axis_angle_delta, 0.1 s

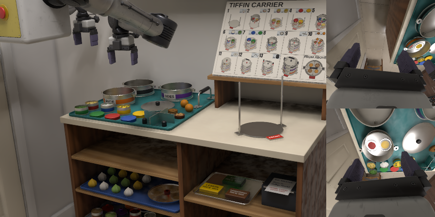R 504 29 183, 3 2 -100, 21 -98 -1, 94. L 559 300 239, 0 0 -100, 0 -100 0, 94. Base. Camera -860 -1215 532, 76 58 -29, 60 -80 -5

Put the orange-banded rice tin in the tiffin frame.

right position: -2.7 1.6 0.2; rotation: 0.00 -0.09 1.00 20.1
left position: 0.0 0.0 -0.1
base: 0.0 0.0 0.0
